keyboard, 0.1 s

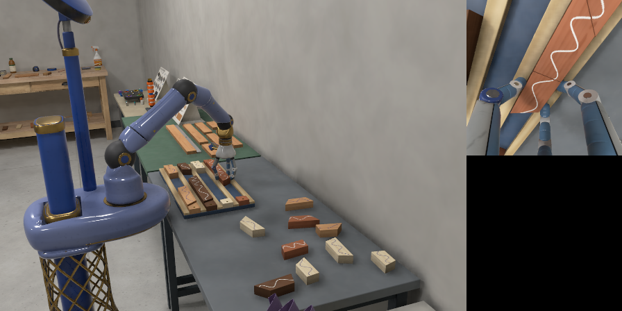R -58 759 1984, -2 100 1, 94 1 33, 52, tips 0 -42 151, 26 16 150, -24 16 150. Base. Camera 807, -1 32 95, 100 3 0

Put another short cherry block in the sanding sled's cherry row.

> r3 z4 middle -1 0 0
